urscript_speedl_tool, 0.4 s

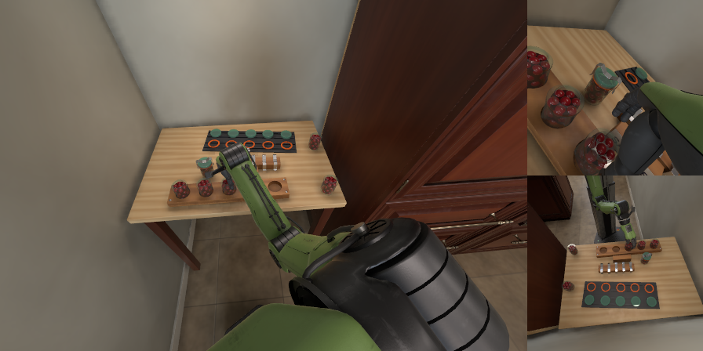R -141 588 477, 0 100 0, -45 0 90, 84, tips 15 -3 124, 24 96 125, 7 96 125, -10 41 65. Base. Camera 698, 0 77 64, 100 0 0

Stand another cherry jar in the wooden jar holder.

speedl(in_tool([0.000, -0.001, -0.015, 0.00, 0.00, 0.01]), a=5)
rq_move(30)
set_thumb([0.000, 0.000, 0.000])
set_index([0.000, 0.000, 0.000])
set_middle([0.000, 0.000, 0.000])
set_ring([0.000, 0.000, 0.000])
set_base([0.000, 0.000, 0.000])
